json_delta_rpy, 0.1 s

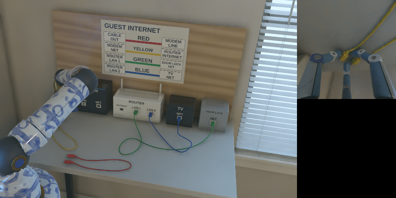R 623 123 19, 13 27 -95, -70 71 10, 33, tips 0 -25 146, 21 12 146, -21 13 147. Base. Camera -616 -497 848, 87 12 -47, 16 -99 4

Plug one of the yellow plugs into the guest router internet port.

{"arm": {"position": {"x": 0.0, "y": 0.0, "z": -0.5}, "grip": 0.20, "thumb": {"thumb_x": 0.0, "thumb_y": 2.0, "thumb_z": 0.0}, "index": {"index_x": -2.8, "index_y": -1.6, "index_z": 0.0}, "middle": {"middle_x": 2.0, "middle_y": -1.5, "middle_z": 0.0}}}
